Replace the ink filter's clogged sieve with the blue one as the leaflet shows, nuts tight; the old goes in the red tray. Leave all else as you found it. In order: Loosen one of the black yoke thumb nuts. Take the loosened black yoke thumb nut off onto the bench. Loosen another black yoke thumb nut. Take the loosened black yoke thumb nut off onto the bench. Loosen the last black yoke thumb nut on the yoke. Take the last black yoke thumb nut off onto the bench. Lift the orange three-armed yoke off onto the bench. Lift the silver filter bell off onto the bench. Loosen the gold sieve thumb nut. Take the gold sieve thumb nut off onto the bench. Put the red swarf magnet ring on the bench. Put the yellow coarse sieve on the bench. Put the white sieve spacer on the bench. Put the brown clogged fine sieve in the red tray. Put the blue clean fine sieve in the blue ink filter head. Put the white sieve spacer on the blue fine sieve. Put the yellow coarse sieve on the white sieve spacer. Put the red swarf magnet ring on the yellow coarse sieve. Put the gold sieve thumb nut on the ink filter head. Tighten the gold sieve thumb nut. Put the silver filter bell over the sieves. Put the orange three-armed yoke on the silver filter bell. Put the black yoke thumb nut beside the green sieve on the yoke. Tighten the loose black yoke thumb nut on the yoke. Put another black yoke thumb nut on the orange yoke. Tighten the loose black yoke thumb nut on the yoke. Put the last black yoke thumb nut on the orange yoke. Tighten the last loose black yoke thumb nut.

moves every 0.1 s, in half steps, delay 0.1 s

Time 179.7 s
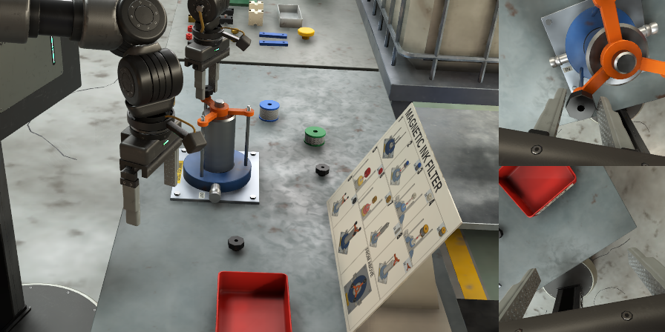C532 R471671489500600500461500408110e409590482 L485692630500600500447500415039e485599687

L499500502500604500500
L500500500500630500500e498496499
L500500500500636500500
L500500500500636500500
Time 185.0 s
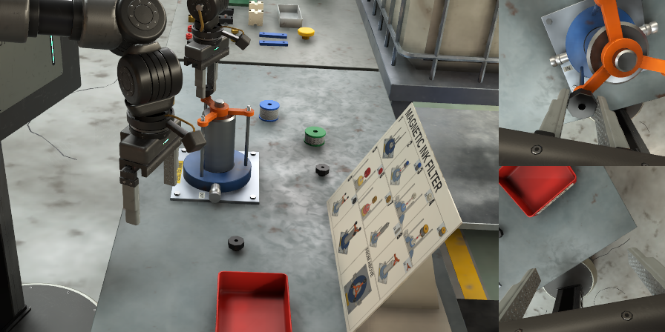C532 R471670490500600500461500408110e409591482 L485692630500600500447500415032e484599688

hold
L500500500
L499500502500514500500
L499500502500560500500e498496499
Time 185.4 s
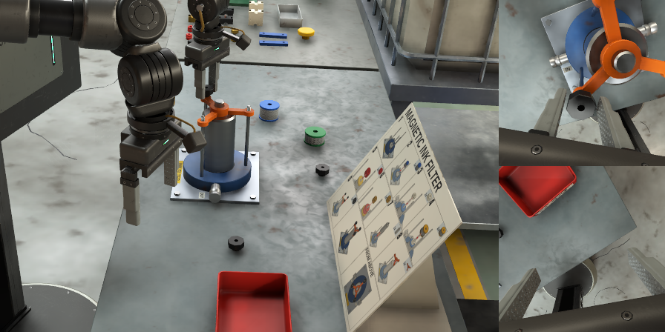C532 R471671490500600500461500408110e409591482 L485692630500600500447500415039e484599687

L500500500500604500500
L500500500500630500500
L500500500500636500500e500500500
L499500502500636500500
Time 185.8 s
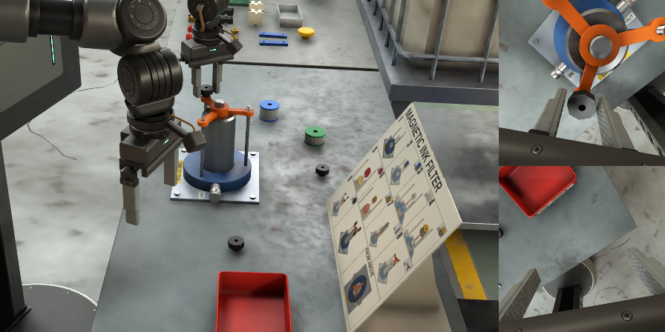C532 R471670490500600500461500408110e409590482 L485692630500600500410500456039e485599688

L500498500500634500500
L500498500500636500500e500500497
L500500500500636500500
L500500500500636500500
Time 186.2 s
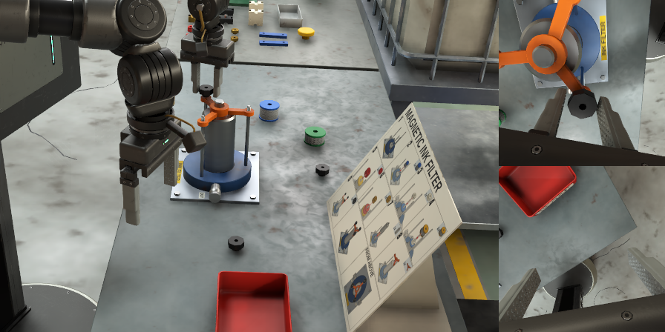C532 R471670490500600500461500408110e409590482 L485691630500600500410500544039e485599688

L500500500500636500500e498500499
L500500500500636500500
L500500500498634499500
L498500499500636500500e501500498
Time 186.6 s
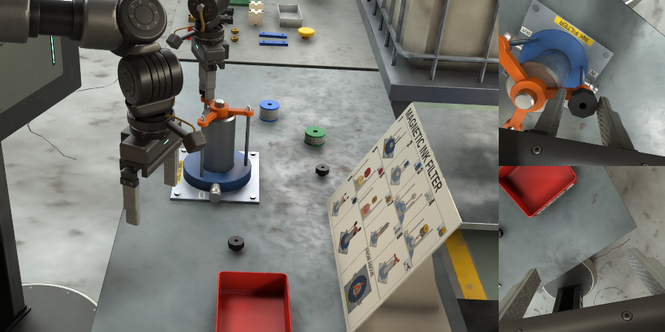C532 R471671490500600500461500408110e409591482 L485691630500600500478500598039e484599687

L500500500500636500500
L500498500500636500500
L500500500500636500500e500500503
L500500500500636500500
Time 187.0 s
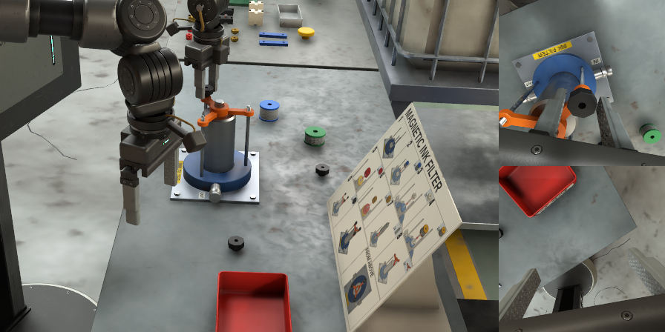C532 R471670490500600500461500408110e409591482 L485691630500600500563500578039e485600688

L500500500500636500500
L500500500500634500500e500500503
L500500500500634500500
L499500502500636500500
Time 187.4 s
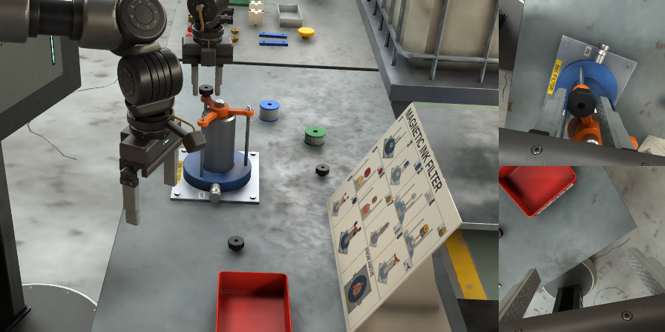C532 R471671490500600500461500408110e409591482 L485692630500600500600500499039e485600688

L497500500500622500461e500500503
L500500500500576500500
hold
hold
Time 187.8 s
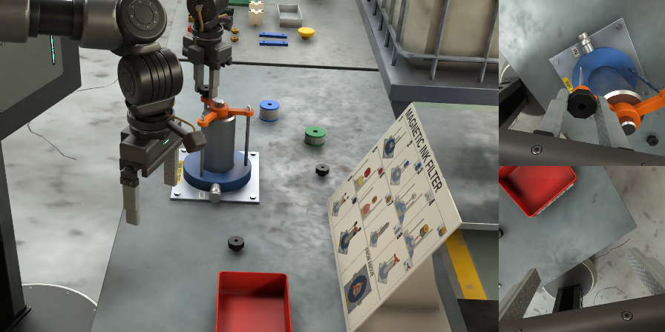C532 R471670490500600500461500408110e409590482 L485692630500600500572500430033e485600688

L501498498500484500500
L501498498500440500500
L501498498500394500500e499498502
L501498498500370500500
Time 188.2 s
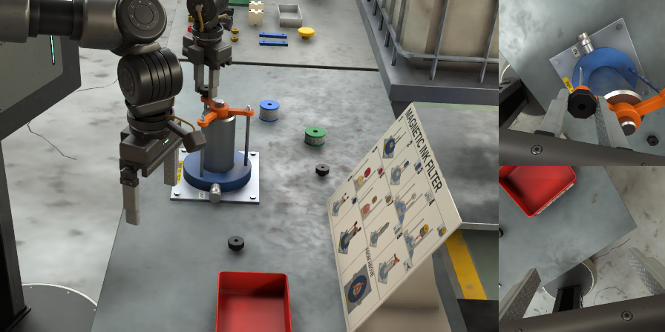C532 R471670490500600500461500408110e409590482 L485692630500600500579500439033e485600688

L501498498500362500500e497496500
L501498498500362500500
L501498498500364500500e497494500
L501498498498362499500
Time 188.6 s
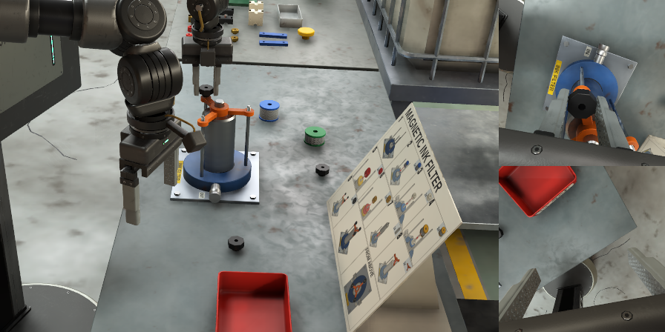C532 R471670490500600500461500408110e409591482 L485692630500600500598500521033e485600688

L501498498500362500500
L501498498500362500500e498496499
L501498498500364500500
L501498498501364498500
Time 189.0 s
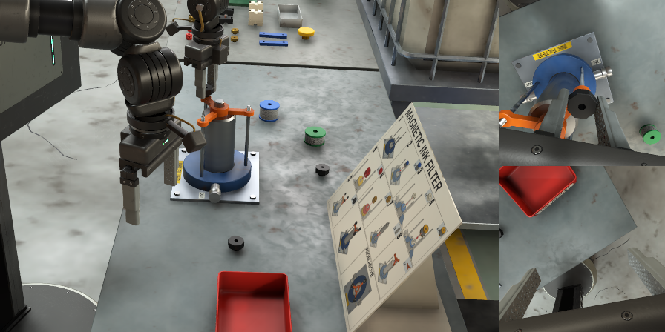C532 R471670490500600500461500408110e409591482 L485692630500600500544500590033e485600688

L501498498501364498500e500496500
L501498498500364500500
L501498498501366498500e497492497
L501498498501364498500
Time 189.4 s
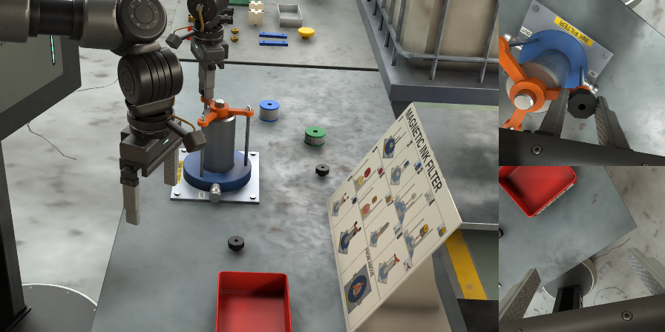C532 R471670490500600500461500408110e409590482 L485692630500600500457500590033e485599688

L501498498500364500500e497494497
L501498498500364500500
L501498498500366500500
L501498498500364500500e498496499
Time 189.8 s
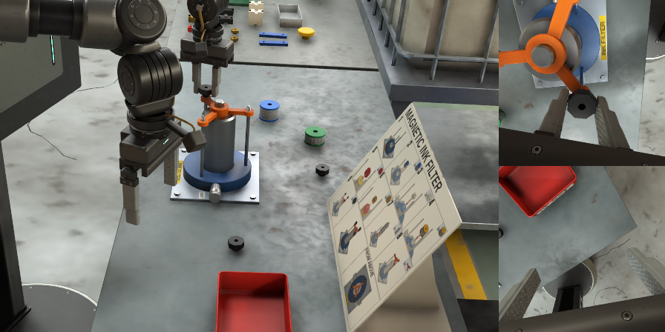C532 R471670490500600500461500408110e409590482 L485691630500600500403500522033e484599688

L501498498500362500500
L501498498500362500500
L501498498500378500500e497498500
L501498498500424500500
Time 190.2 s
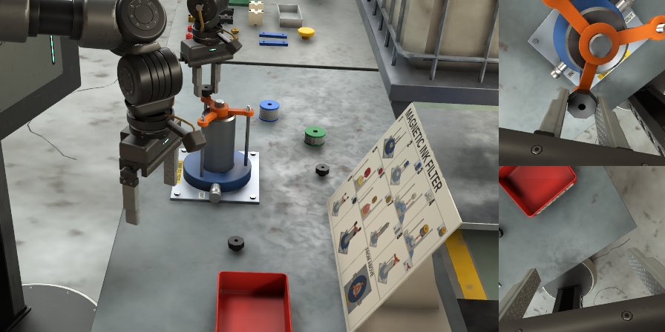C532 R471670490500600500461500408110e409590482 L485691630500600500422500437033e484599688

hold
hold
hold
L501498498500500500510
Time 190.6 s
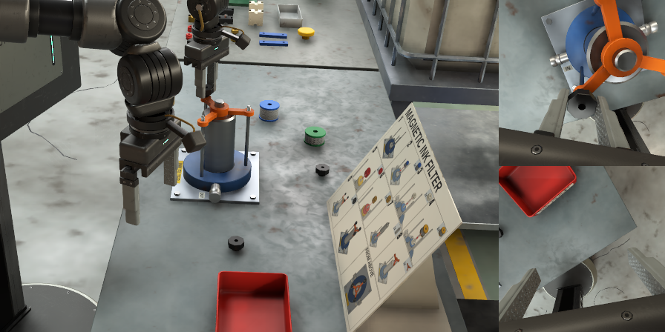C532 R471670490500600500461500408110e409591482 L485691630500600500447500415033e484598688

L501498498500500500507
hold
hold
L500500500500516500500
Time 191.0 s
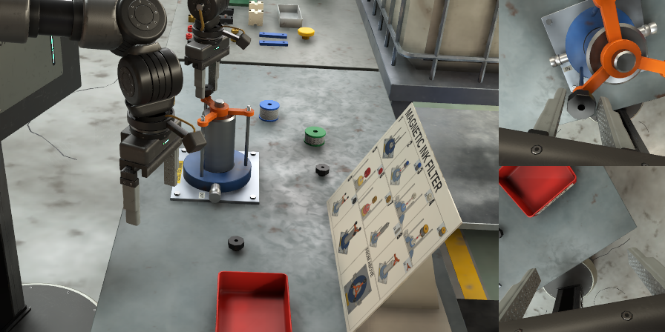C532 R471671490500600500461500408110e409591482 L485691630500600500447500415040e484598688

L499500502500560500500
L500500500500606500500e501500498
L500500500500632500500
L500500500500636500500
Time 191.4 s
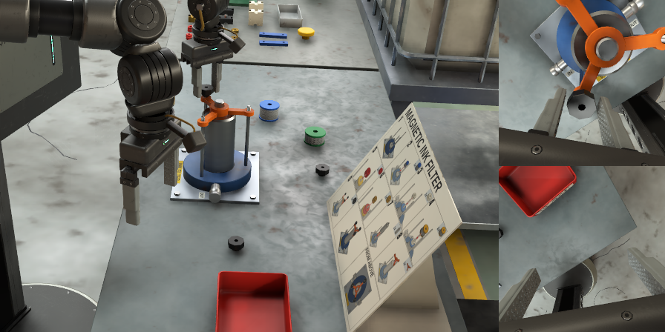C532 R471670490500600500461500408110e409590482 L485691630500600500415500447040e484599688

L499500502500636500500e498500499
L499500502500636500500
L500500500500636500500
L500500500500636500500e501500498
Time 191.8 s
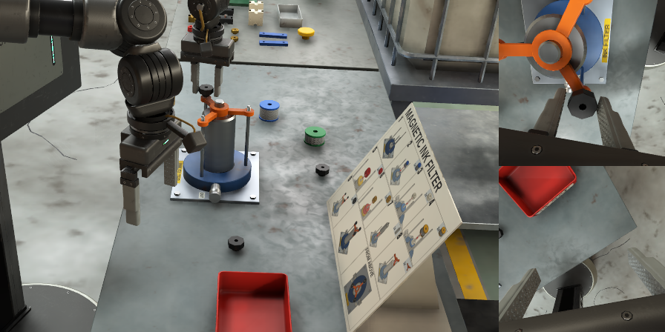C532 R471671490500600500461500408110e409591482 L485691630500600500406500533040e484599688

L500500500500636500500
L500500500500636500500
L500500500500634500500e500500500
L500500500498636499500
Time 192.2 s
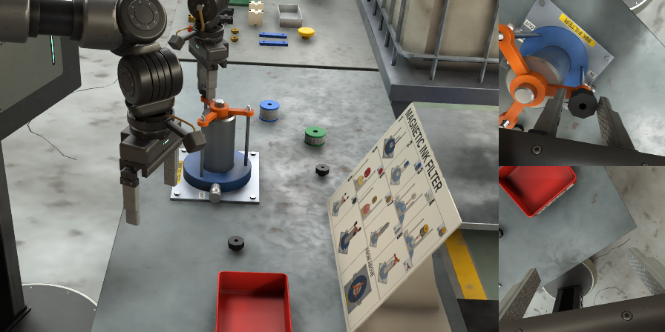C532 R471671490500600500461500408110e409590482 L485691630500600500467499595040e485599688

L500498500498636499500
L500500500500636500500e500500500
L500500500500636500500
L500500500500636500500
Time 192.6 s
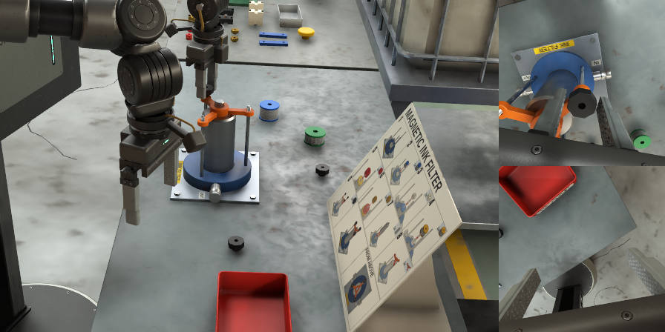C532 R471670490500600500461500408110e409590482 L485691630500600500554500584040e485599688

L498500499500634500500e500500503
L500500500500636500500
L500498500500636500500
L500498500500636500500e499500502
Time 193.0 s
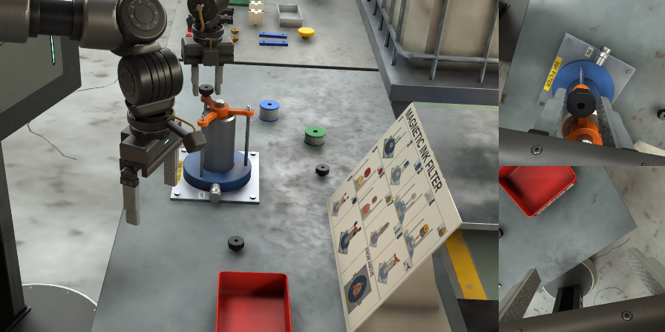C532 R471671490500600500461500408110e409591482 L485691630500600500599500511040e485599688

L500500500500636500500
L500500500500622500460
L500500500500576500500
hold
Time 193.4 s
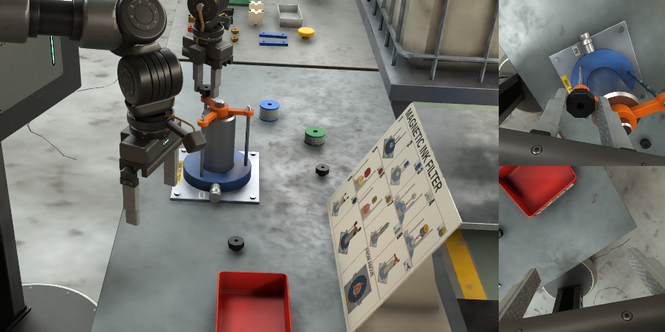C532 R471670490500600500461500408110e409591482 L485691630499600500574500433033e485600688

L503500500
L503500500498484499500e496492502
L503500500498440499500
L503500500500394500500
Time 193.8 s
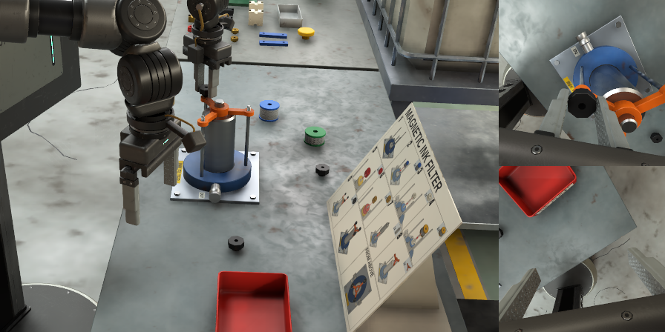C532 R471670490500600500461500408110e409591482 L485691630500600500574500433032e485600688

L503500500500368500500e498498499
L503500500501364498500
L503500500501362498500
L503500500500362500500e498498499
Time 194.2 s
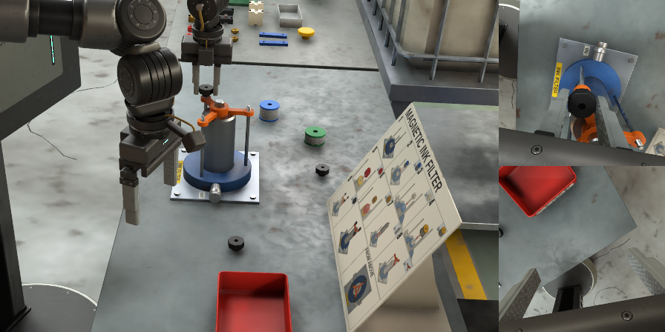C532 R471670490500600500461500408110e409591482 L485691630500600500600500509032e485599688

L502500501500362500500
L502500501501362498500
L500500500501364498500e500496497
L500500500501364498500
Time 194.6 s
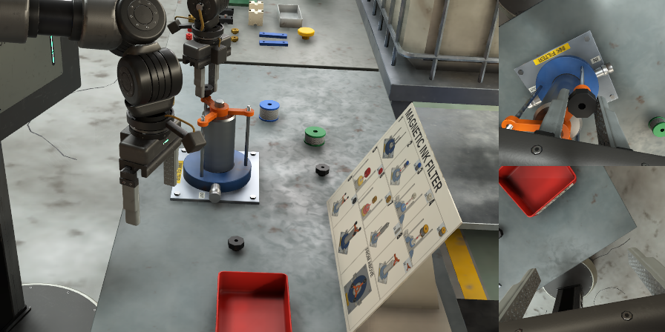C532 R471671490500600500461500408110e409591482 L485691630500600500554500584032e485599688

L500500500501364498500e498494496
L500500500500364500500
L501500498500364500500e498494496
L501500498500364500500
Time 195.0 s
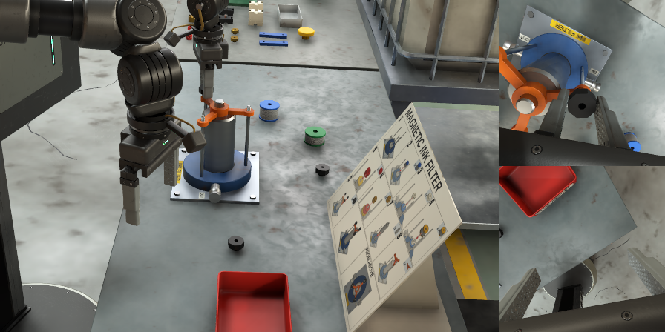C532 R471671490500600500461500408110e409591482 L485691630500600500467500594032e484599688

L501500498500364500500
L501500498500362500500e498498499
L501500498500364500500
L501500498500364500500
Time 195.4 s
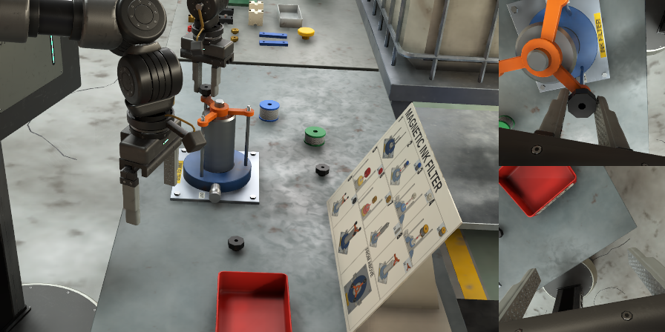C532 R471670490500600500461500408110e409590482 L485691631500600500406500533032e484599688

L501500498500364500500e498498499
L501500498500366500500
L501500498500364500500
L501500498500378500500e500498500
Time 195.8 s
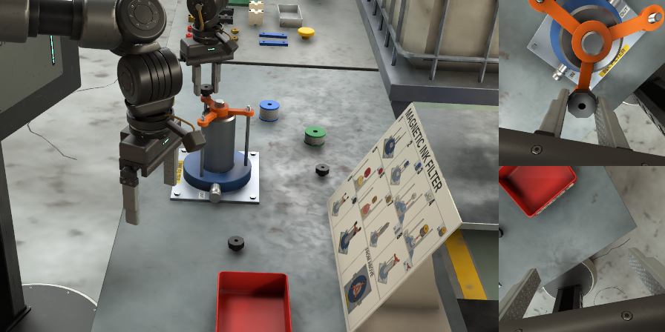C532 R471670490500600500461500408110e409591482 L485691631500600500415500447032e484598688

L501500498500422500500
hold
hold
hold
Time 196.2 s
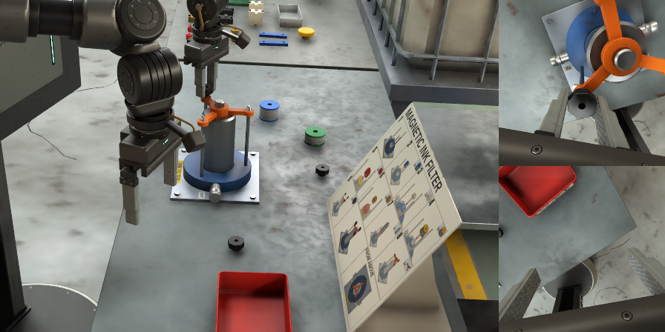C532 R471670490500600500461500408110e409591482 L485691630500600500447500415032e484598687

L501500498500500500510
L501500498500500500507
hold
hold
L500500500500516500500
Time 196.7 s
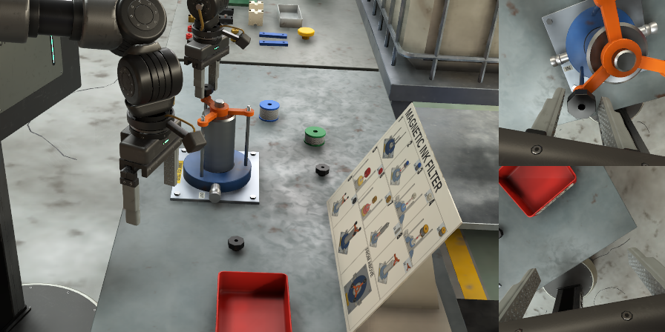C532 R471671490500600500461500408110e409591482 L485691630500600500447500415039e484598687

L500500500500560500500
L500500500500602500500e500498503
L500500500500626500500
L500500500500630500500
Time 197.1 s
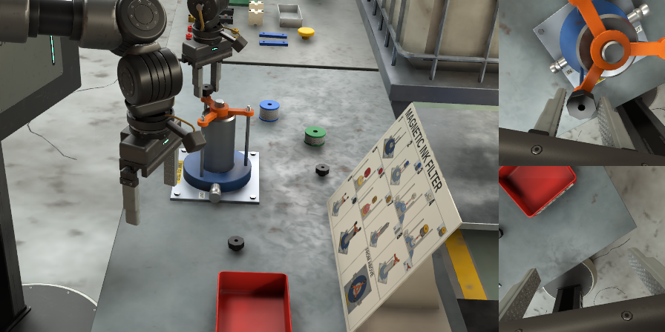C532 R471670490500600500461500408110e409591482 L485691630500600500422500438039e484598687

L500498500500634500500e500500500
L500500500500632500500
L500500500500632500500
L499500502500632500500e498500499
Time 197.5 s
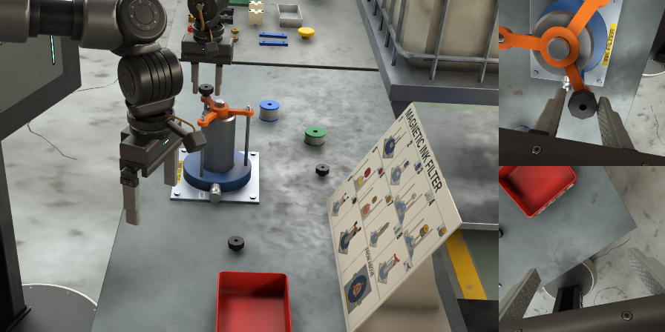C532 R471670490500600500461500408110e409590482 L485691630500600500402500520039e484598688

L499500502500632500500
L500500500500632500500
L500500500500632500500e500500497
L500500500500632500500
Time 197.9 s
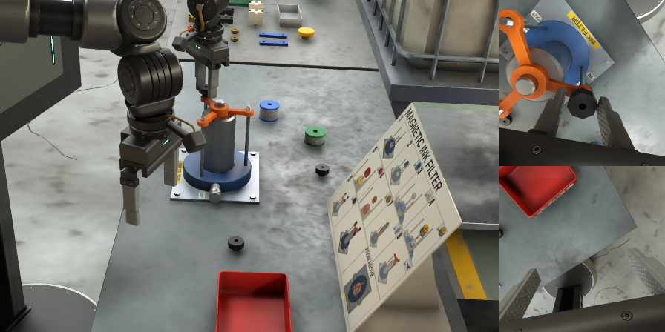C532 R471671490500600500461500408110e409591482 L485691630500600500452500588039e484599688

L500498500500634500500
L500498500500632500500e500502500
L500500500500632500500
L500500500500632500500e499498502
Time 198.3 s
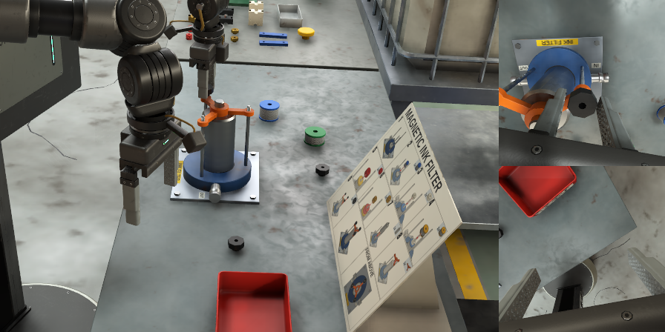C532 R471671490500600500461500408110e409591482 L485691630500600500537500593039e484599688

L500500500500632500500
L500500500500632500500
L500500500500632500500e502502501
L500500500500632500500
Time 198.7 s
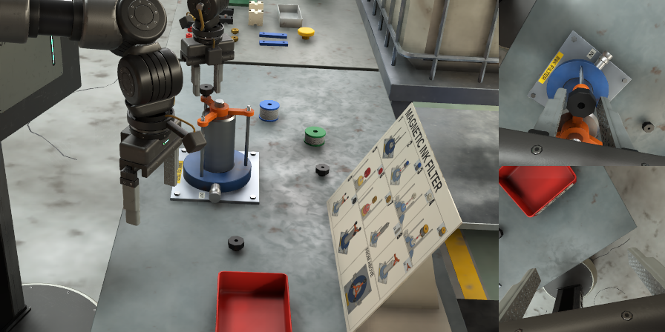C532 R471670490500600500461500408110e409591482 L485691630500600500595500532039e485599688

L500500500500632500500e499498502
L497500500500632500500
L500500500500632500500e499498502
L500500500500618500500
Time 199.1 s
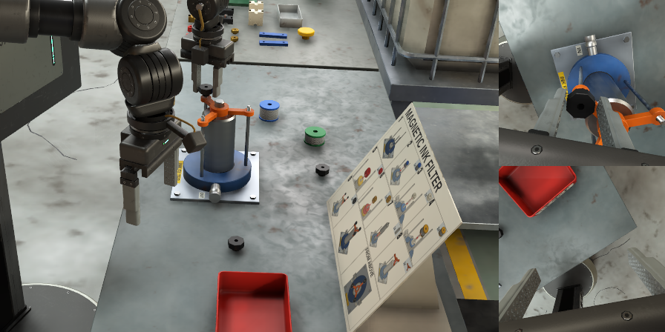C532 R471671490500600500461500408110e409591482 L485691630500600500585500447039e485599688

L500500500500574500500
hold
hold
hold
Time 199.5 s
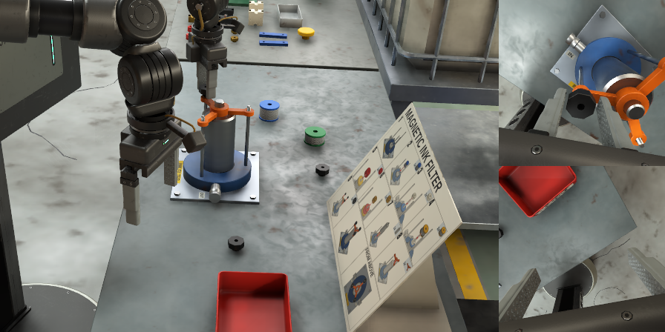C532 R471670490500600500461500408110e409591482 L485691630500600500545500411039e485600688

L500500500500500500460
hold
hold
hold
L501498498500486500500
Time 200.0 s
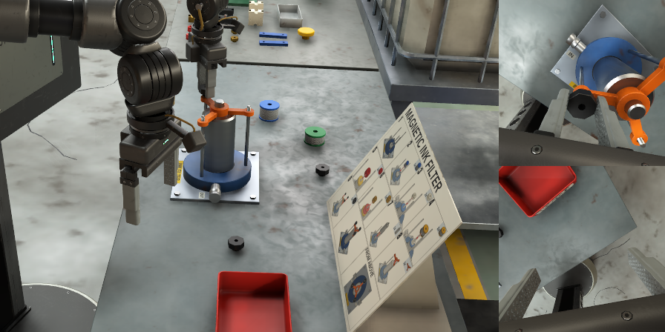C532 R471670490500600500461500408110e409591482 L485691630500600500545500411033e485600688

L501498498500444500500
L501498498500404500500e498496499
L501498498500380500500
L501498498500374500500
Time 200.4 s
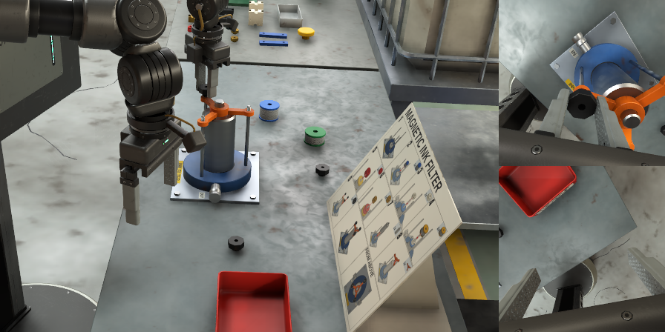C532 R471670490500600500461500408110e409591482 L485691630500600500570500428032e485600688

L501498498500374500500e497496500
L501496498500372500500
L501496498500372500500
L501496498498374499500e499496502
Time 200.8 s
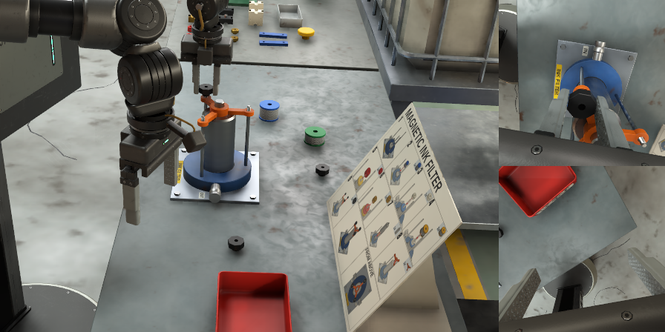C532 R471670490500600500461500408110e409591482 L485691630500600500600500503032e484599688

L501496498498374499500
L501496498500374500500
L501496498500374500500e496496499
L501496498498374499500
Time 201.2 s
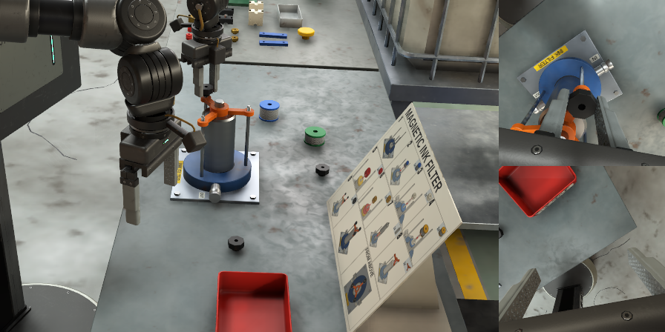C532 R471670490500600500461500408110e409590482 L485691630500600500565500576032e485599688

L501496498501374498500
L501496498500374500500e498494499
L501494498500374500500
L501494498501376498500
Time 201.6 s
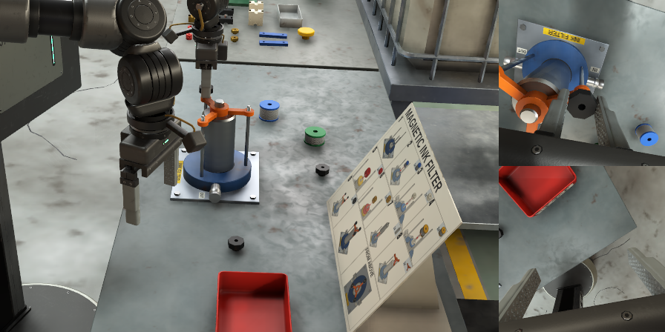C532 R471670490500600500461500408110e409591482 L485691630500600500487500599032e484599688

L501494498501376498500e497496500
L501494498501376498500
L501494498500374500500e496492499
L501494498500374500500
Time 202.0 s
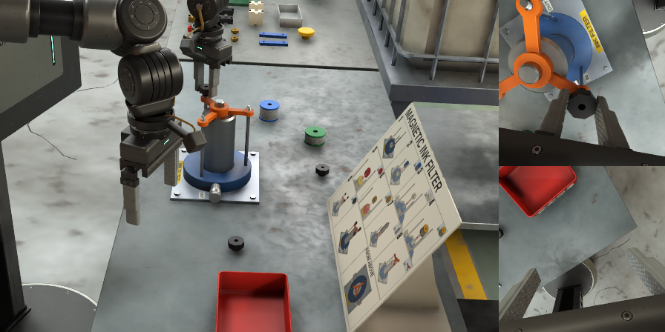C532 R471671490500600500461500408110e409591482 L485691630500600500419500558032e484599688

L501494498500374500500
L501492498500374500500e496494502
L501492498500374500500e494492500
L501492498500390500500e494492500
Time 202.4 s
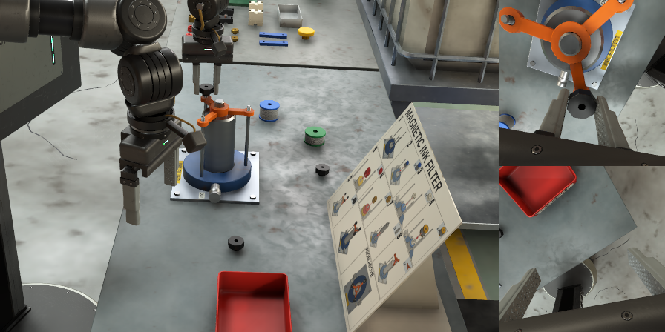C532 R471670490500600500461500408110e409590482 L485691630499600500402499478032e484598688

L500494500500430500500
L500498500500470500500
hold
L500500500
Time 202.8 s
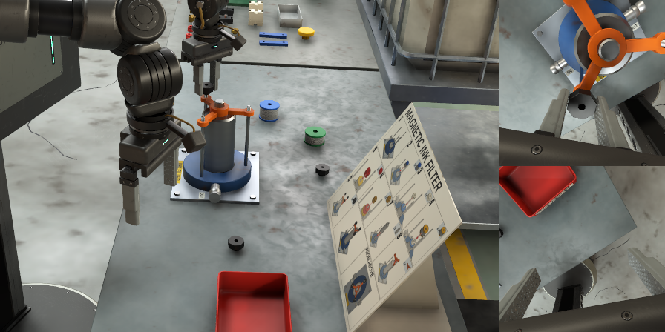C532 R471670490500600500461500408110e409590482 L485690630500600500426500433032e484597688

hold
L500482500
L502458501
L514440512
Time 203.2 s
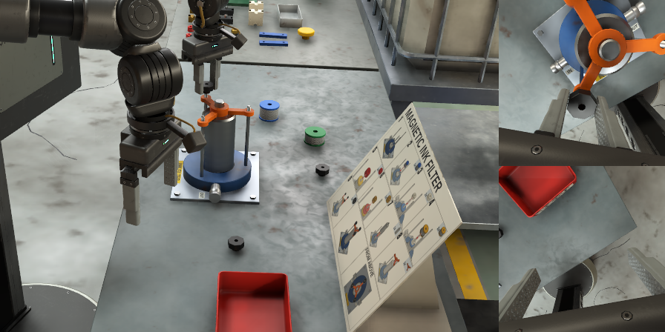C532 R471671490500600500461500408110e409590482 L485688630499600500426499433032e483597688

L532442528
L560472550
L585512570e494526546
L597550580
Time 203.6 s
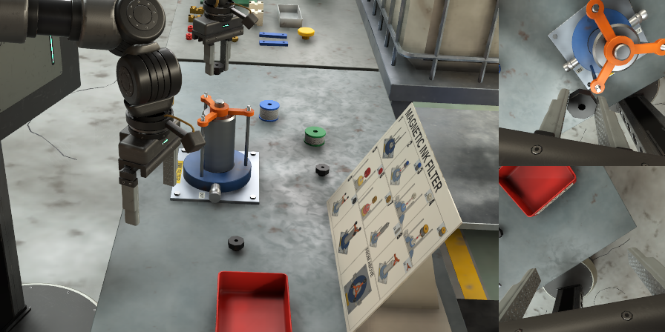C532 R470670489500600500461500408110e409590482 L493680636499600499426499433032e479595694

L599570581
L591582578
L588590575
L584596571
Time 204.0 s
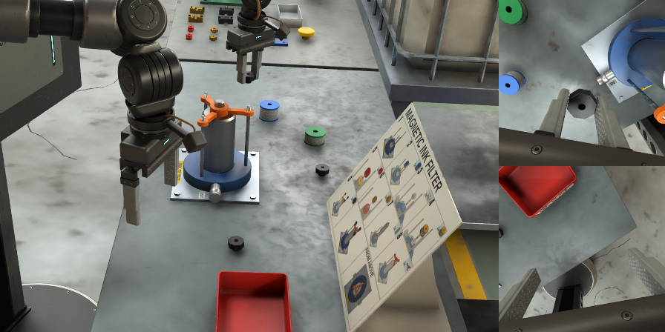C532 R471670490500600500461500408110e409591482 L511693652498600499426498433032e481605702

L581602568e525574514
L575610563e528586511
L569616558e529598507
L557620547e526596501
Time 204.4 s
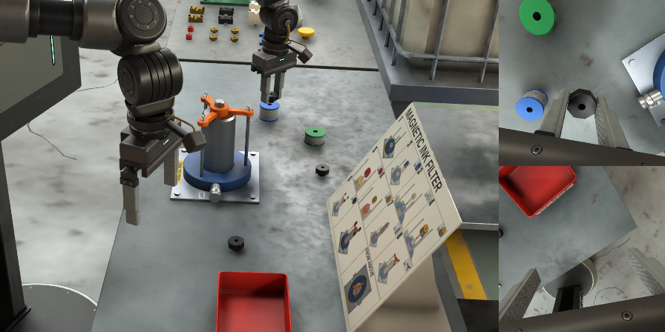C532 R471670490500600500461500408110e409591482 L526713664498600500426499433032e486619705

L545620537e521590497
L527600521e517576493
L513574509e511554494
L503542500
